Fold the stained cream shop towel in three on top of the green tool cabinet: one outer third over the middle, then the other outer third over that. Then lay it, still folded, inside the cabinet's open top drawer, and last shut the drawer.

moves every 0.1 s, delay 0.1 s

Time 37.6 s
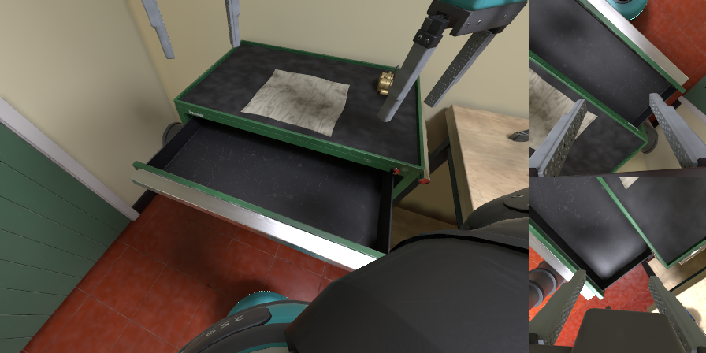C554 R554548317500600501592499539080e607500277 L479532331500600500408500462080e438484278

hold
R500500501
R502501504501503501500
R504502510501506502500e503508501
R507504516502510503500e504516504
R509506522502514504500e505522506
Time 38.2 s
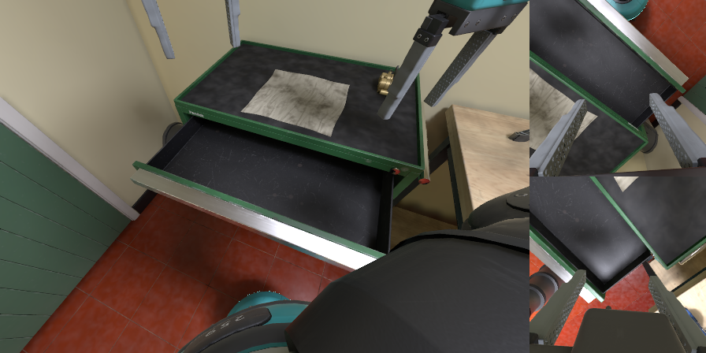C554 R555549321498600502594501533080e608504278 L479532331500600500408500462080e438484278

R510509526502516505500e503525509
R511512530502518504500e501527513
R510515533502519503500e498528517
R508517534501519502500e496526520
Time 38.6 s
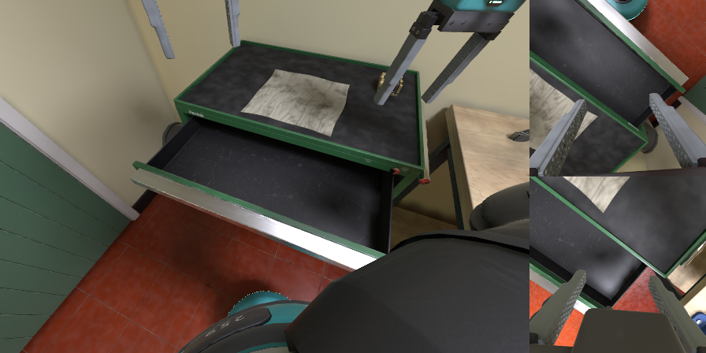C554 R559553333492599507599507508080e608515283 L479532331500600500408500462080e438485278

R505518534501519501500
R502517534501518499500e489521524
R500516532500516497500e486517526 Le500499500
R499512531501514496500e485510525
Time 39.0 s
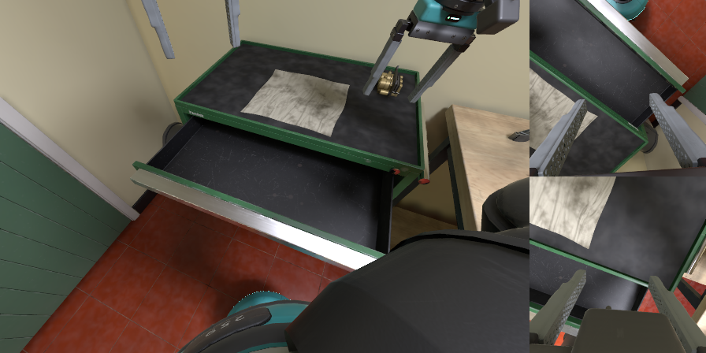C554 R561561348493599509598509481080e604525293 L479533331500600500408500462080e438485278

R499507529502513494500e485506523
R498505523502511494500e486503520
R498503518502508495500e490500514
R499501513502505496500e492499510
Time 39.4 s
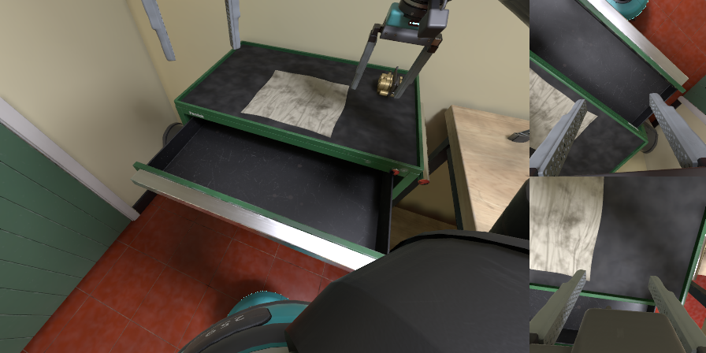C554 R560563359502599512593502464080e597526302 L479533331500600500408500462080e438485278

R500500507501503498500
R500500502
hold
hold
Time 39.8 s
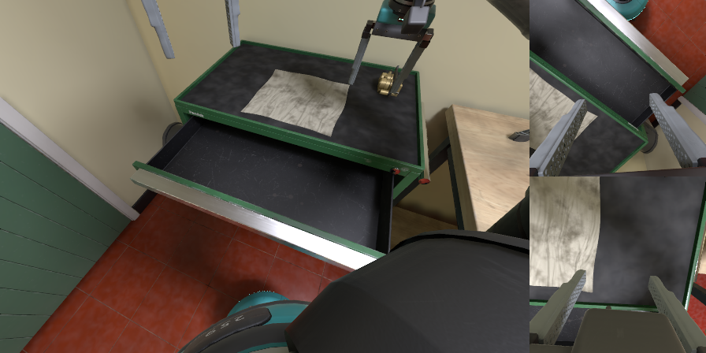C554 R560563362505599513592500460080e596526304 L479532331500600500408500462080e438484278

R500500503501500500500 L505503502500497499500
R501501507501500499492 L511506504501492497492
R502502513501500499500 L520510507502485495500
R502502518502500499488 L528515510503478493489
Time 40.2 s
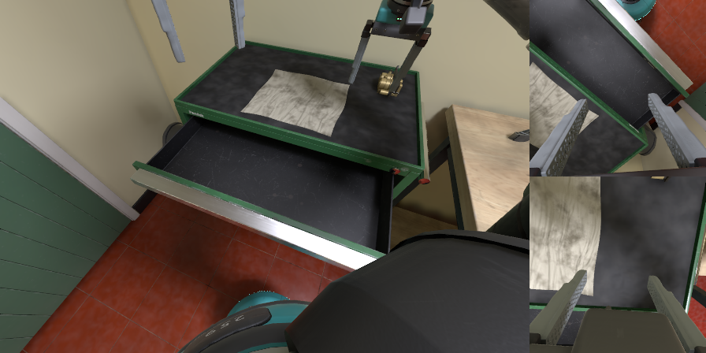C554 R560563365506599514592500460072e595526305 L484535333504600502413504451072e440485279

R504503522 L535518512503473491500
R504503524502500499493 L538519513503471490493
R503503525503500499500 L539520514503470489500
R503503526503500499493 L539520514503470488493
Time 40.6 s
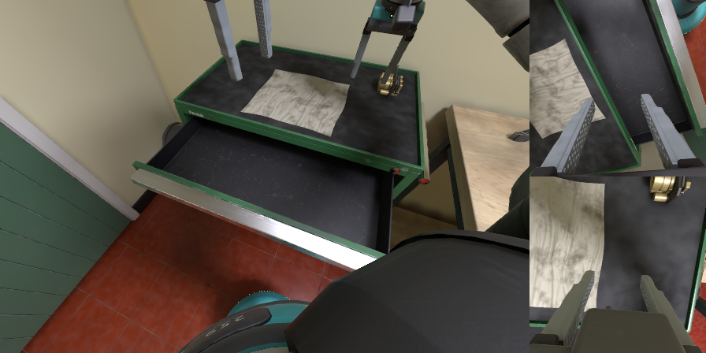C554 R562564375507598517592500460059e590527310 L500543338515598511443518420058e445488282

R504503525503500499500 L539520514502471486500
R504503525503500498493 L538519514501472485493e511505505
R504503525503500498500 L537519514500472484500
R503503525504500499493 L536519514500472483493
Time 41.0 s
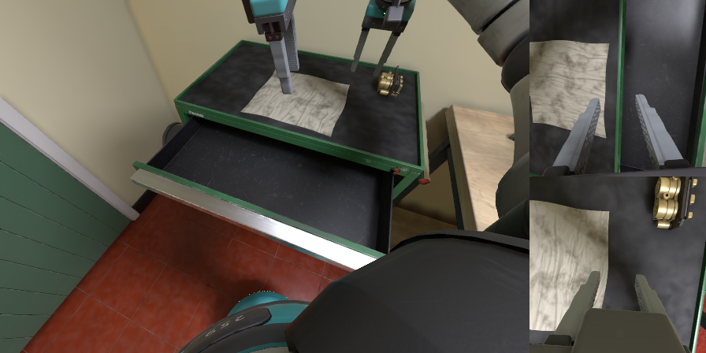C554 R563566386510597521592500460045e583527315 L517552345529593522486527405044e450491285

R503503524504500499500 L536519514499473481500
R504502524504500498492 L536518514499474480492
R504504524503500498500 L535519515499474480500
R503505522503500498500 L532519513499476482500
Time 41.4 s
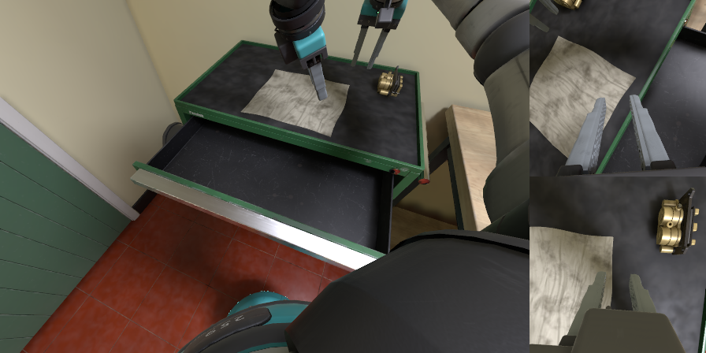C554 R565567397511596526592500460030e576527319 L532560351543583535531523408029e456495287

R502503514 L519511508500486488500e509506503
L506502503e495513505
L499499501500499499500e488520507
Le488522507
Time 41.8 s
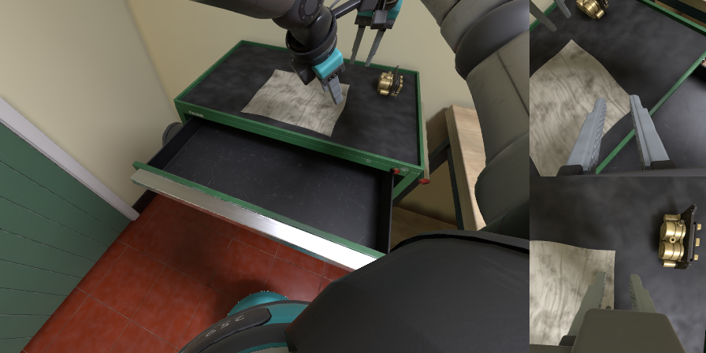C554 R565567401512595527592500460030e574526321 L537563353547578541545518413029e456500289

Le489525507
L500500500e491526506
Le493527505
Le496530505
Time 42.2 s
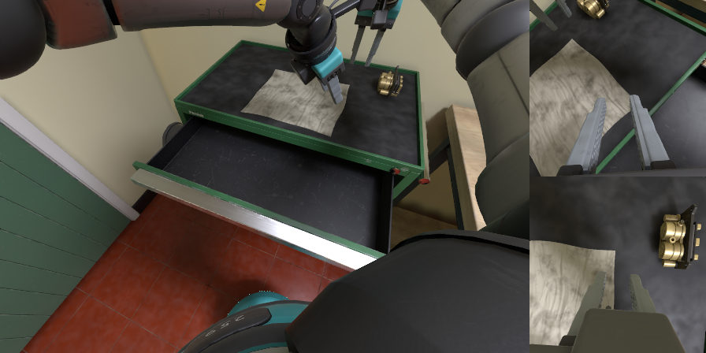C554 R565567401512595528592500460030e574526320 L537563353547578541545518413029e452511292

R500501501500500500494 L501501501500499499494e498532504
R501506508501500500500 L510511506500490493500e502529502
R502514515503500499500 L521523510499481485500
R503525514 L521533509498481484500
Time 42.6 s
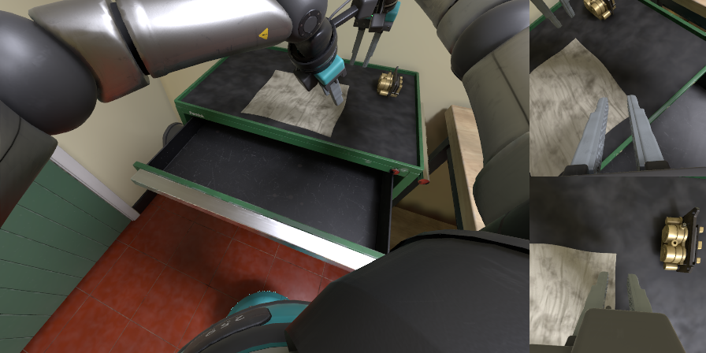C554 R566571404513595529592500460024e571528321 L542569355549573547559512420023e454525293

R502532508502500499500 L512537506498486487500
R501528504 L504530503499491491500
R501520501 L501521500499495494500
R500510500 L500511499
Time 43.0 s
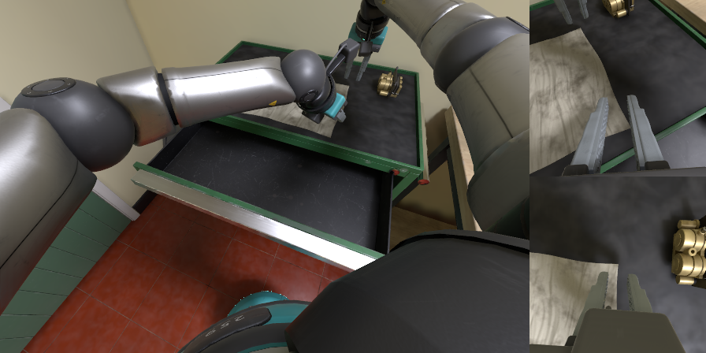C554 R566583407513594531592500460024e570532322 L545582356552567553571500430023e455536292

R500504500
hold
hold
R498505501 L499506503
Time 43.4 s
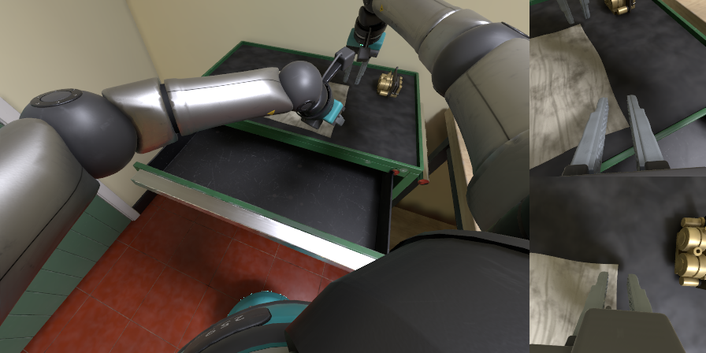C554 R566584407513594531592500460024e570533322 L545583356552567553571500430023e454537292

R496512502 L499512505
R496515502 L500515504
R498514502 L500514502
R499512501 L500512501
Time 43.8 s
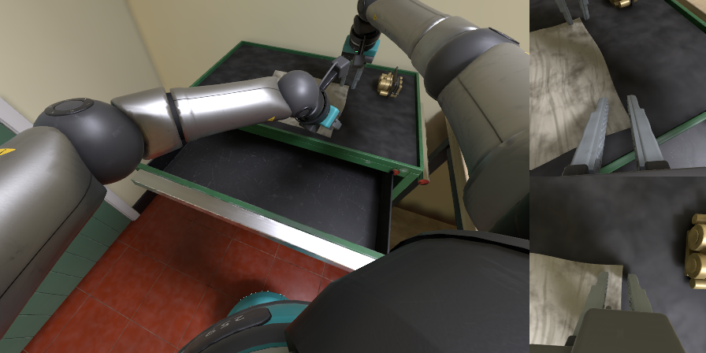C554 R565589407513594531592500460024e568535322 L544588358552567553571500430023e456540292

R500509500 L500509500
R500509500500500499500 L500506501
L500503502
hold
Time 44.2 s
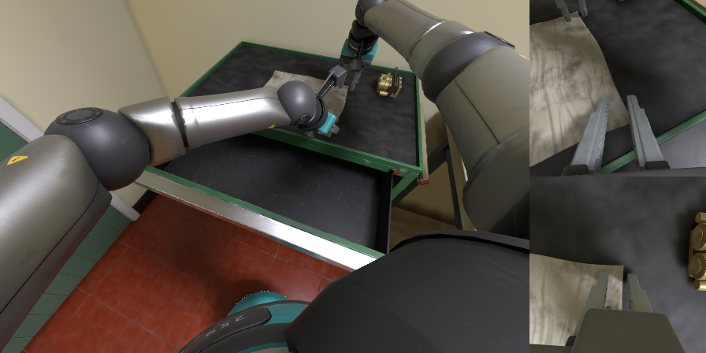C554 R564590408514594532592501460023e568535322 L545591358552567553571500430023e456541292

hold
R499506500499500500493 L499502503500499500492
R498504501499500500486 L498503504500500500485
R498503501 L497503503
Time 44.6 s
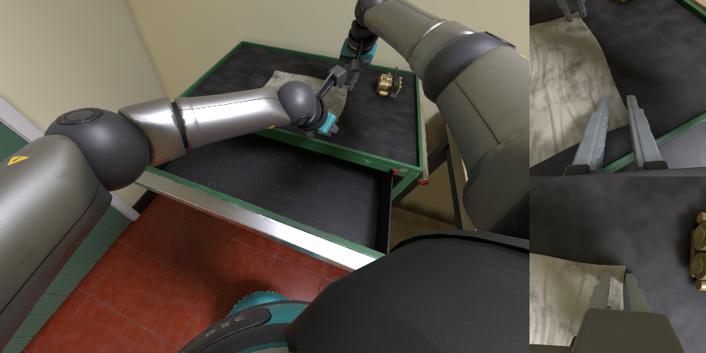C554 R564589408513594532592501460009e568535322 L544591359552566553571500430013e456541291

R499503500499500499495 L498503502499500500493
R498503501 L499503502
R498503501 L498503502499500500495
hold
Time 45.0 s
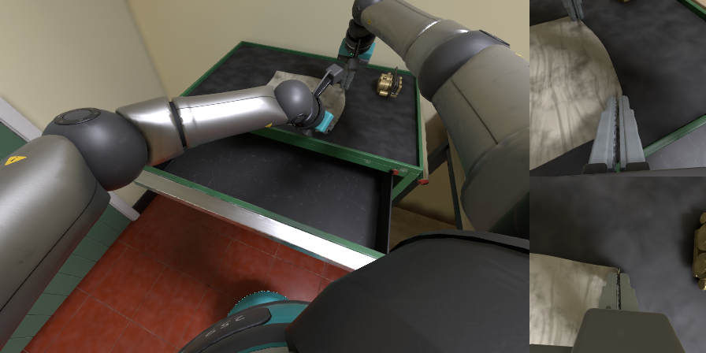C554 R563589409514594532592500460002e567535323 L543591359553566553571500430002e455541292

hold
L499502501
R500501500 L499501501
R501498500 L500498500
R503493499 L502493499
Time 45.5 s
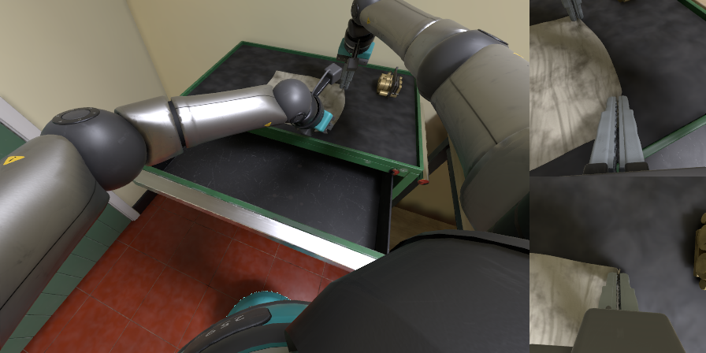C554 R563589408514594532592500460002e567535323 L543590359553567553571500430002e455541291

R506485497 L505485497
R508480496 L508479494
R509478496 L510477494
R510478496 L510479495
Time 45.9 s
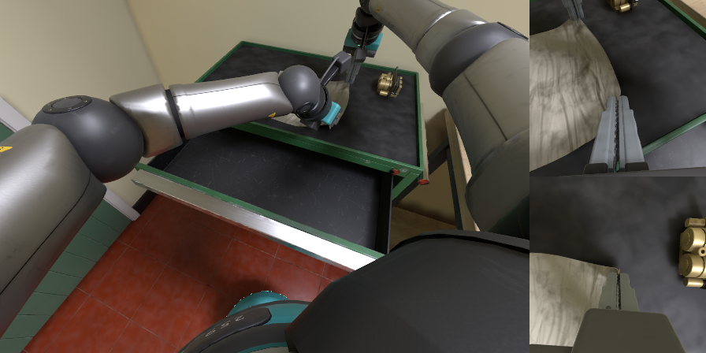C554 R566581407514594532592500460002e570532321 L546582357552567553571500430002e456537292

R508484497 L508484496
R506490498 L505490497
R502496499 L503496499
L501499499
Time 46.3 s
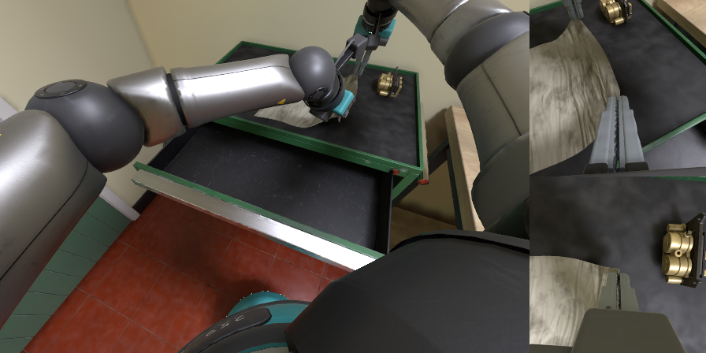C554 R568576406514594532592500460002e573530321 L549578356552567553571500430002e458534293

hold
R500500500
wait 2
R498500501500499499500 L497500501499499499500
R494500502500498497500 L493500503498498496500
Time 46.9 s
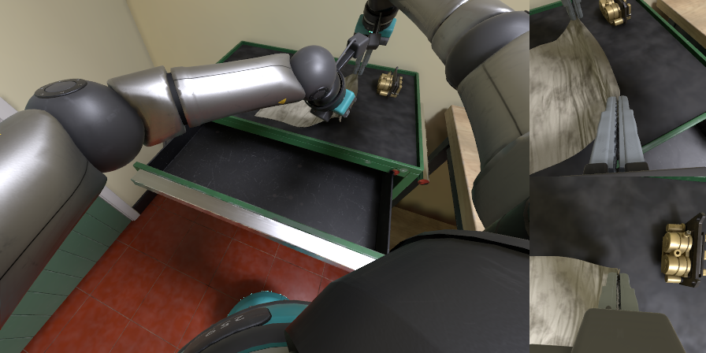C554 R568576406514594532592500460002e572530321 L548578356553567553571499430002e457535293

R488499503500496494500 L486499505495497492500
R483499504501494492500 L480499506493496489500
R481500505502494490500 L478500507492496487500
R481501506501494490500 L478501508492496486500
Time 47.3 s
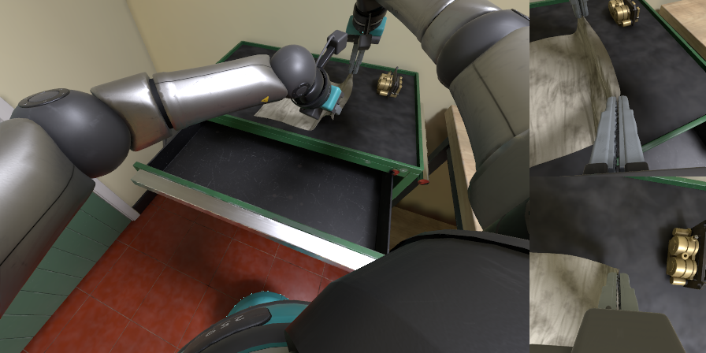C554 R563576407521592534594491466002e569530322 L542577358558564550574485434002e449539291

R480502507501493490500 L478502509491495486500
R479504508501493490500 L477504510491495486500e481512494
R480508508501494489500 L479508509492495486500
R481511509501494489500 L479511510492495487500
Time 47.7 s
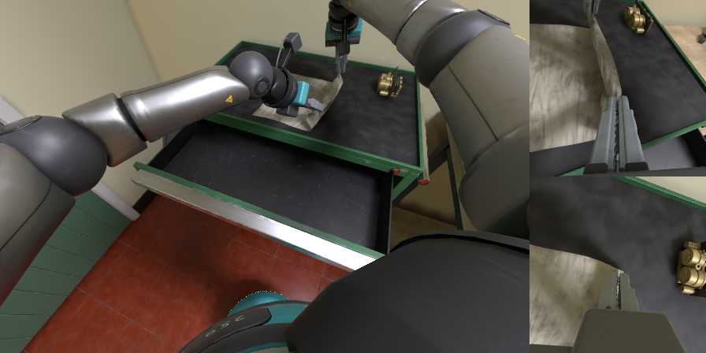C554 R554577410531587538594477475002e560531325 L532578362568557547572461443002e440544288

R483513508502494491500 L482514509492495488500
R486515506502494492500 L485516507493496489500
R491513505501496494500 L490513505495497491500
R494508504500498496507 L494509503497498495510
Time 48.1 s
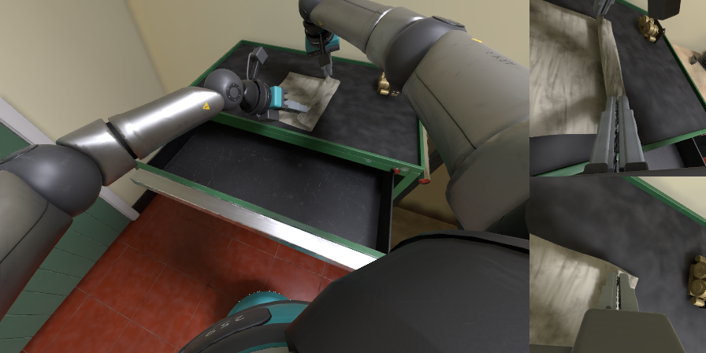C554 R547583413539581543592465482002e552534327 L525584365574549546567443453002e438552285

R497504502 L497504502498499498507
R498501500500499500506 L498501501499500499507
R499500500 L499500501500500500500
R498500501500500500504 L498500501500500500508
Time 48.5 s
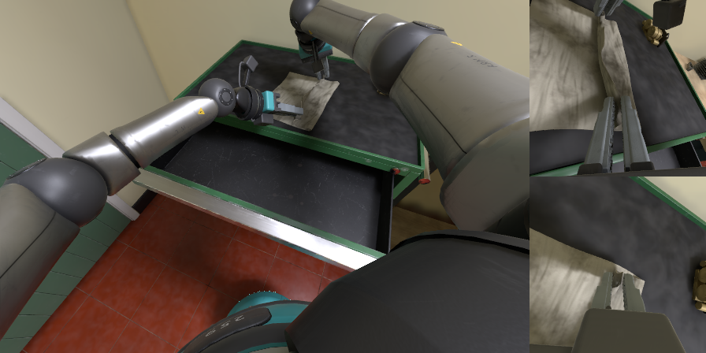C554 R545584414540580544591463484014e550534327 L523586366575548546566439455014e439553284

R494498503 L495498503
R491495504501500501503 L491496504501500502503
R490490505503500503500 L490490505503499506500
R490486506506500505500 L490486505504498511500
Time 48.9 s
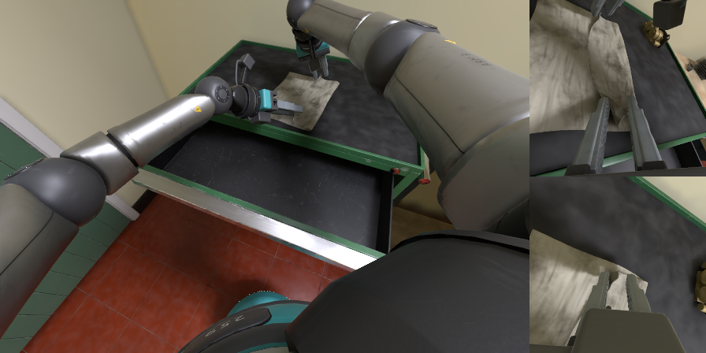C554 R543583415540580544592464483021e548533327 L521584368574549546567441455021e437551285

R486486508507500507500 L487486506505497514500
R482490509508500508500 L483490508506497515500
R477494511508499509500 L478494510507497516500
R475498513508499509503 L475497512507497516503
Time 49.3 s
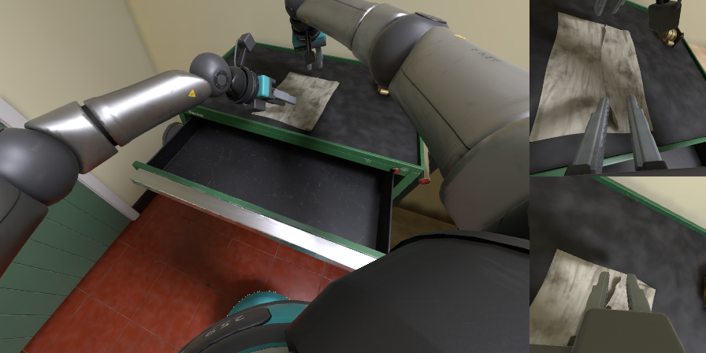C554 R536577419531579553595476480021e549532327 L514579371561559554579460454021e434540287

R473499514508500508500 L475499512506497516500
R473500514508500508500 L474500512506497516500
R476504512508499508500 L477503511507497515500
R482508510508499507500 L481507509506498514500
